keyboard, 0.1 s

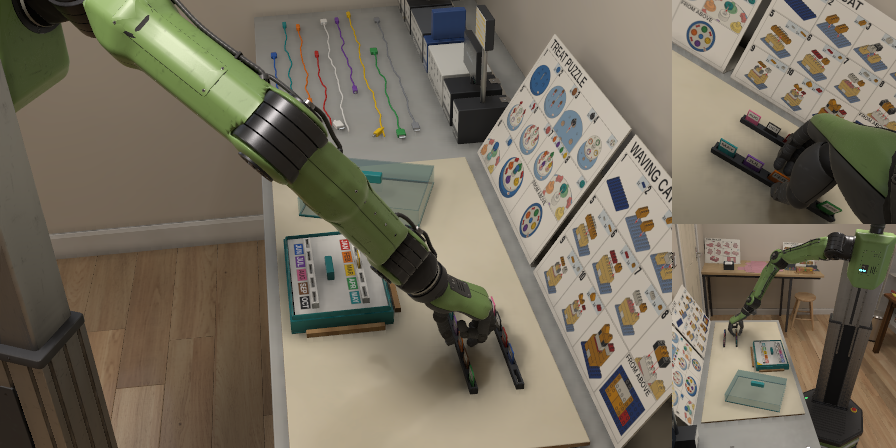R 149 928 1063, -2 100 9, 99 1 10, 16, tips 15 31 124, 24 62 125, 7 62 125, -10 40 66. Base. Camera 1789, -3 55 83, 100 5 0

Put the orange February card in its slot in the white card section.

> x3 thumb 0 2 0 index 0 -2 0 middle 0 -3 0
